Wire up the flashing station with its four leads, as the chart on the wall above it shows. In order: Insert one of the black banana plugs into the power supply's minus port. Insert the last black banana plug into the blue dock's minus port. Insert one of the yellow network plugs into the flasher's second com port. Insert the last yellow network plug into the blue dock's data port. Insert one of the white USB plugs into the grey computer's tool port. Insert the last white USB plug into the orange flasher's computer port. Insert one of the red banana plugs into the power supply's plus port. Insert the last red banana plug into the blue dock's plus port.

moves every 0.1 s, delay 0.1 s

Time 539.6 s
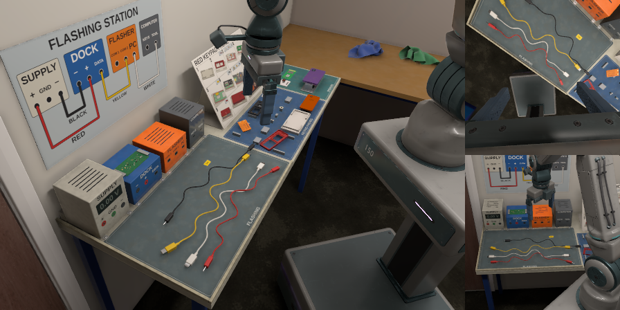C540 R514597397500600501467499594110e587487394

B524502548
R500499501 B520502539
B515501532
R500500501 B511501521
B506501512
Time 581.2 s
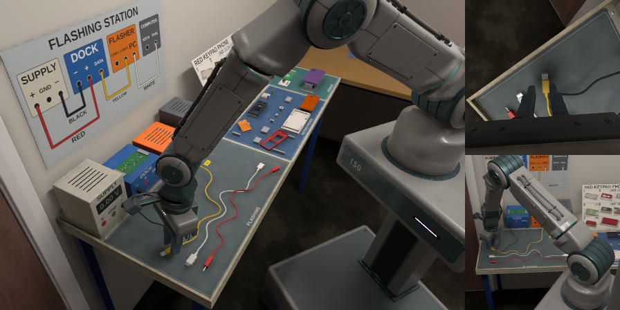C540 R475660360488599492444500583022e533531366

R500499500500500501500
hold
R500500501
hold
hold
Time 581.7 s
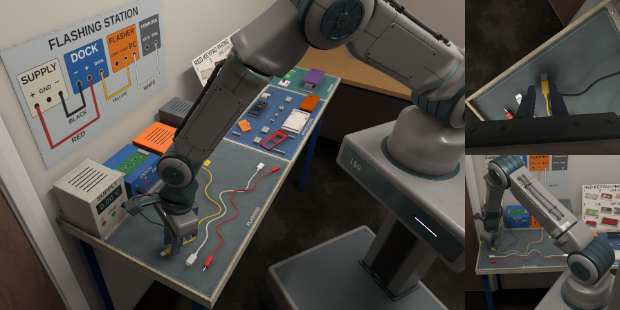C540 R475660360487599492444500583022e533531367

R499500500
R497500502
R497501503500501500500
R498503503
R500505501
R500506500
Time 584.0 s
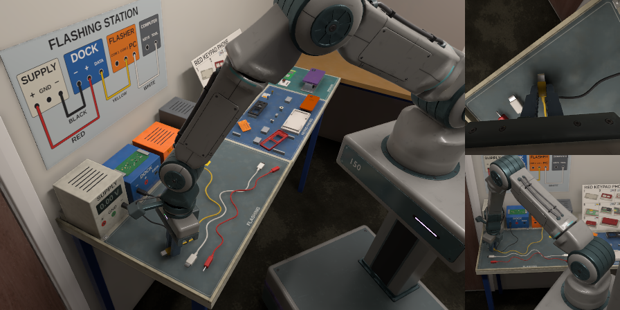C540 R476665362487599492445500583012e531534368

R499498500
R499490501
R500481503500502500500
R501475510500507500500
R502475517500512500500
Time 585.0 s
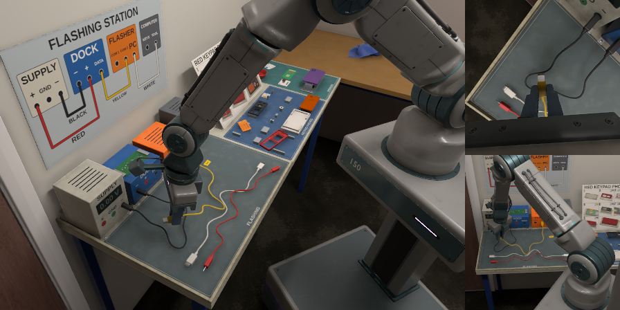C540 R476649377485599496478500598012e538522371

R498492529500519500500
R496495531501519500500
R495498532501519500500
R493501533500519500500
R491504534500519500500
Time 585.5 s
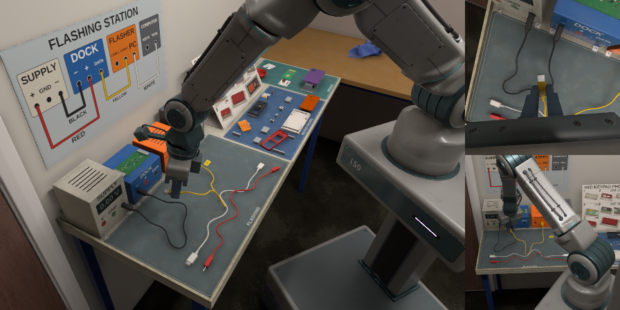C540 R474646391485599501509500600012e537522373

R490505534500519500500e489515503
R490507533500519500500
R489513530500517500500
R490519526500514500500
R492520517500508500500
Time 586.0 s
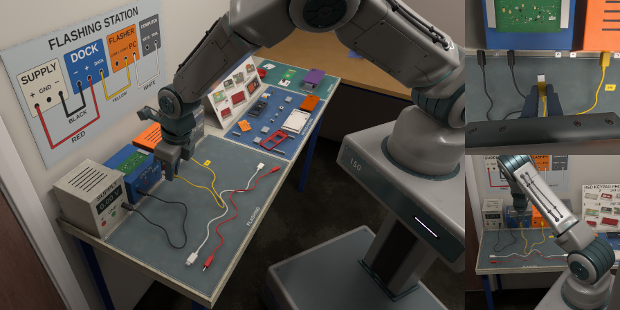C540 R469651408486599506541500591012e530532376

R494517508
R497511502
hold
hold
hold
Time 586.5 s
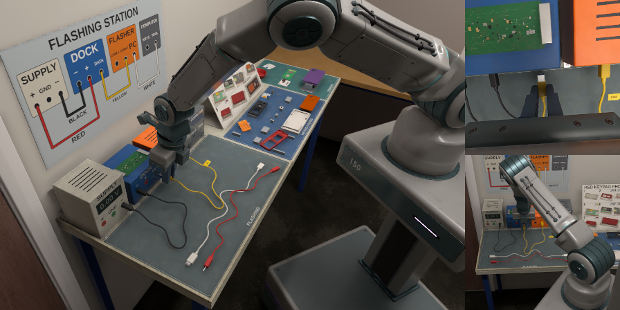C540 R466657411486599506545500589012e528536377

hold
R500500501
R498499502
R496499503
R495500503
R495500503
R495500503
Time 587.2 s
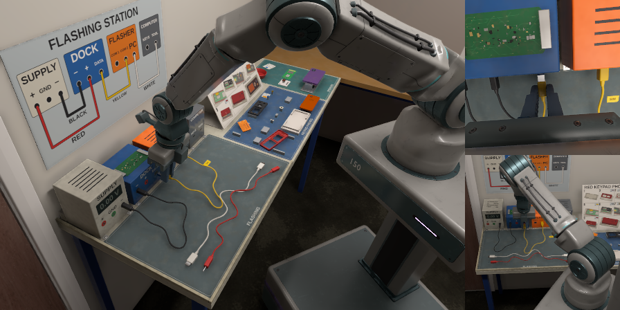C540 R465657412486599507545500590012e527537378

R495500503
R495500503
R494499503
R493499504
R492499504
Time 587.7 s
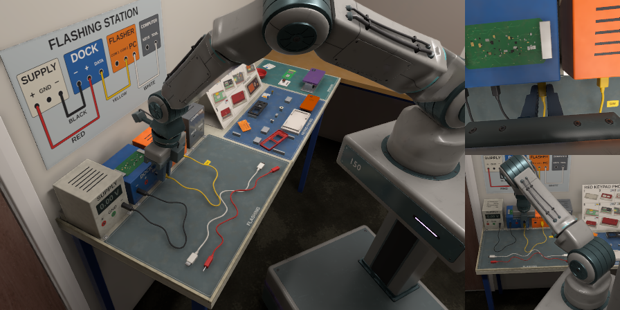C540 R463657413487599506545500589012e526539379

R492499504
R491500505
R489500506
R489500505
R488500507501500502500
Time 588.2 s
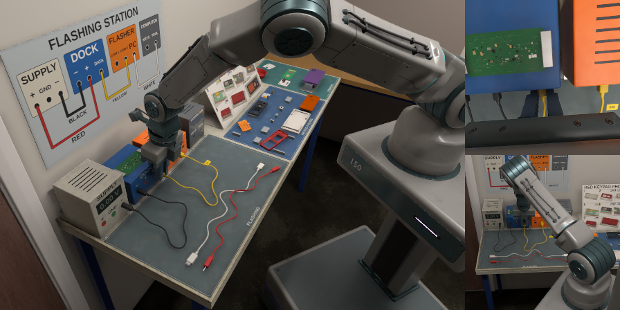C540 R461657414488599506545500589012e525541379

R486500508
R484500509
R482500510
R498502501500500500500 B500500500
hold
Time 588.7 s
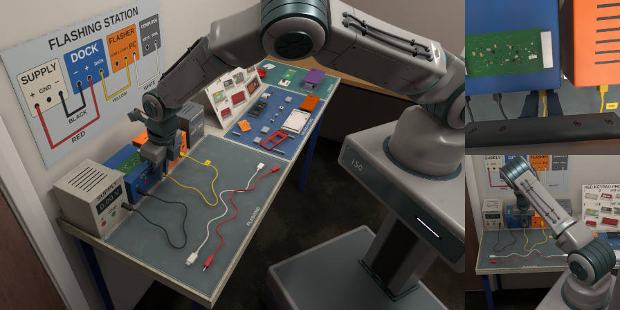C540 R461657414490599506545499589012e525541379

hold
hold
hold
R498502501
hold
R499502500
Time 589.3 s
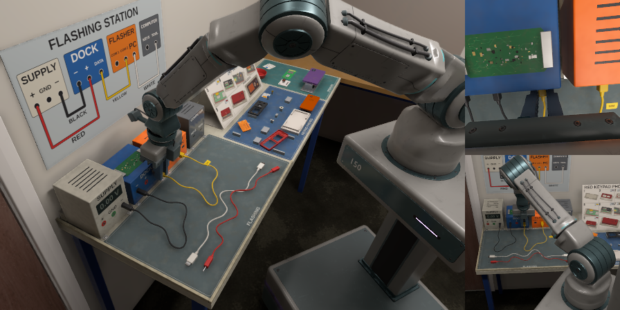C540 R461657414489599506545500589012e525541379

R501502499
hold
R501502500
hold
hold
hold
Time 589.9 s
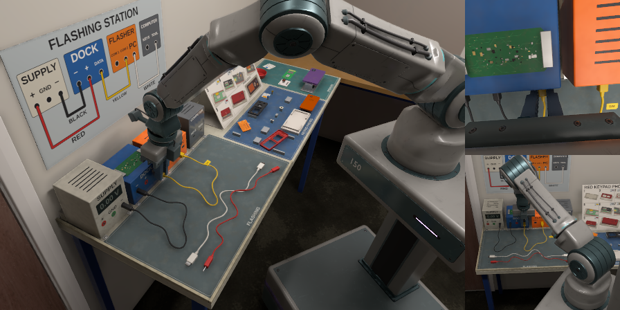C540 R461657414489599506545500589012e525540379

R501502499500500499513
hold
hold
hold
R501498500
R502490500
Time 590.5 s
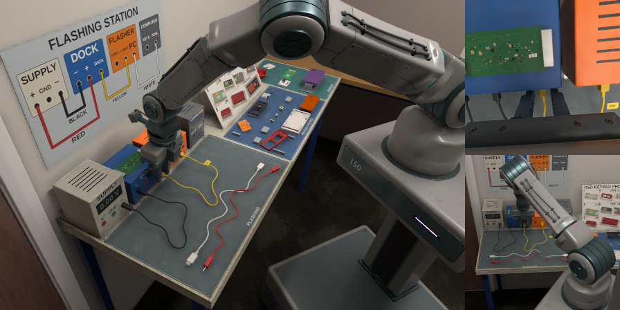C540 R462657414490599506545499589025e525541379

R505481499500502500500
R515475498500506501500
R527475497501511501500
R534479497501516501500
R537485498501519501503
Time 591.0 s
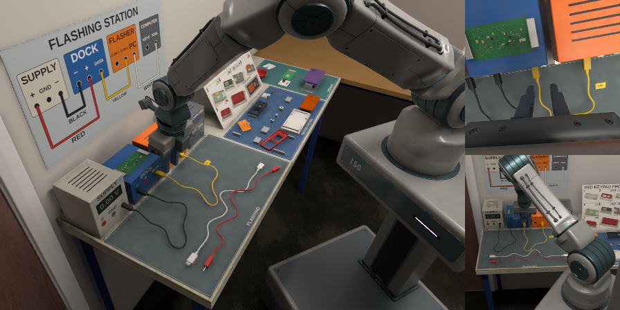C540 R471646413489599508558500582025e532528374

R536491501502519501500
R535494503502519501500
R532498505501519501500
R529501508501520500500e506497489
R526503510501520500500e503501489
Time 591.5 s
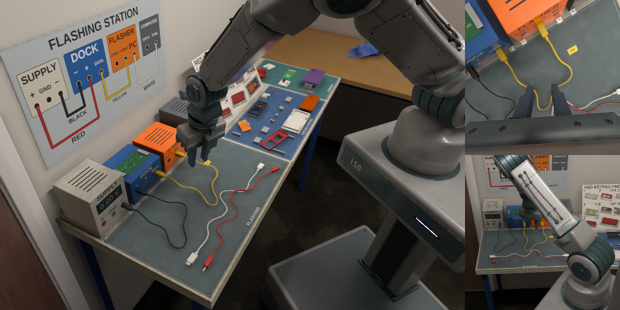C540 R489643415490599514582500557028e539521368

R525504511501519499500
R525505512501519500500
R525505512501519500500
R525505511501520500500
R525504511500520500500
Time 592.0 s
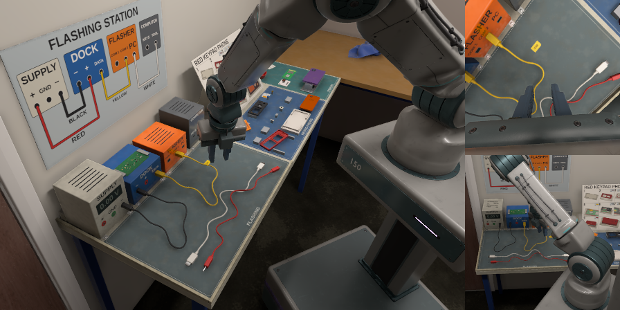C540 R501646421496598518597500525028e540522366

R525505511500519499500
R526504511501519499500
R525505510501519500500
R525505511501519500500
R525505512500520500500
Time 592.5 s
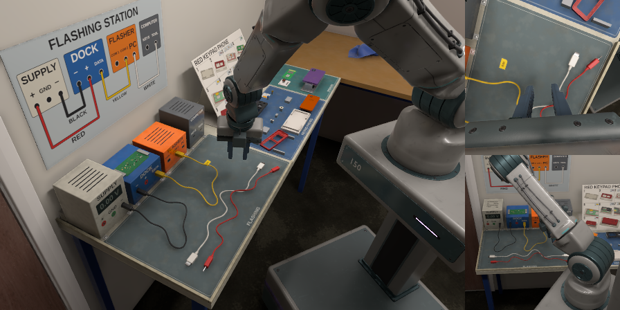C540 R514648427502598519600500490028e539523367

R525504511500520500500
R526504510501519500500e496505501
R525506510501518500500
R522513509501517500500
R518520508500514499500
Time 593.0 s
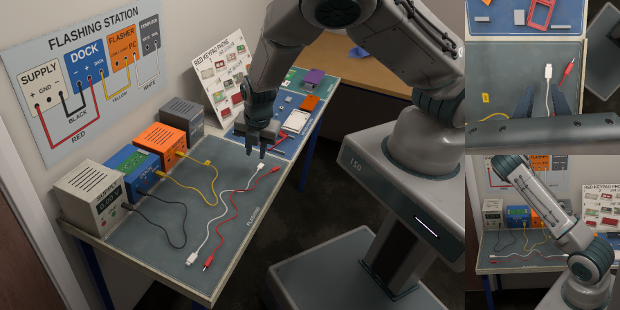C540 R527652433508598518591500458028e536526369

R511523505500508499500
R504520501500503500500
R501512500
hold
hold
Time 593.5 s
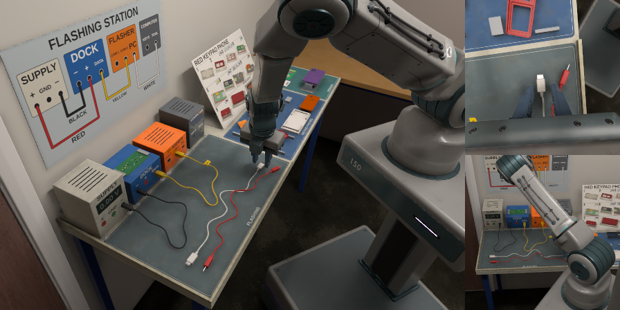C540 R530660434510598517587500451028e531531374

hold
R499499499
R497500499501501500500
R496501499
R498504499501501499500
R500505500
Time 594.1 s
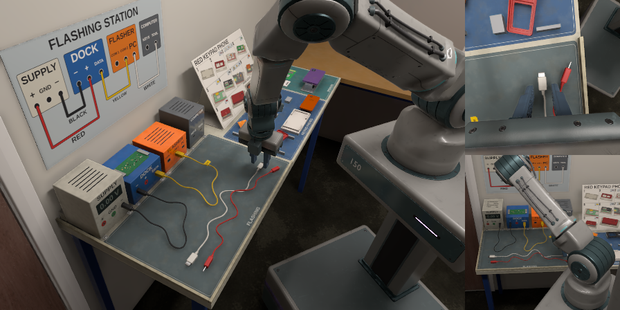C540 R529661434510598518587500450028e531532372

R501506500
R500506500
R500506500
R500506500
R500506500
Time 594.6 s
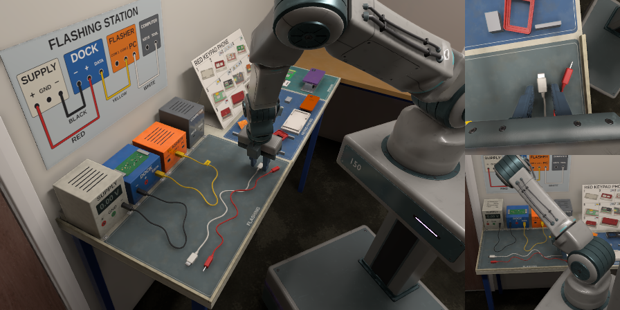C540 R529664434511598518586500450028e529534373

R500506500
R500506500
R500500500
hold
hold
